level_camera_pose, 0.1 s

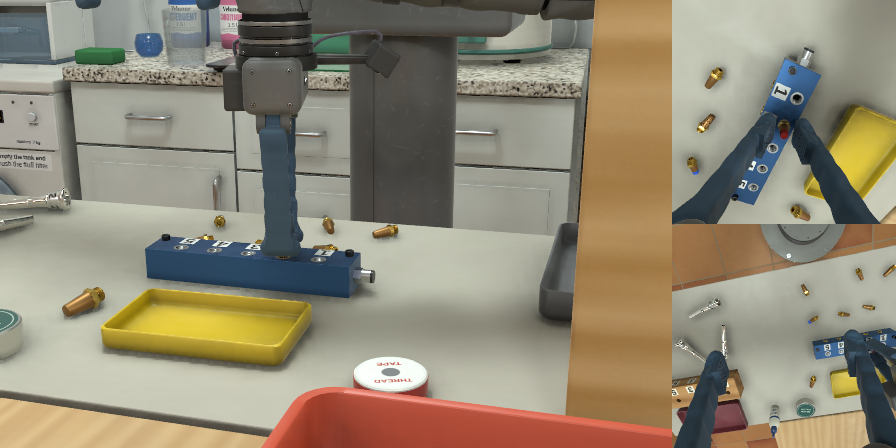R -196 48 952, 0 100 0, 95 0 -31, 124. L -52 249 771, 0 100 -1, -4 -1 -100, 19. Camera 300, 0 30 95, 100 1 0
R451512488500600500595500469124 L487562443500600499496499400019

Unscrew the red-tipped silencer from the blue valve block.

L487563443501600500435500424019
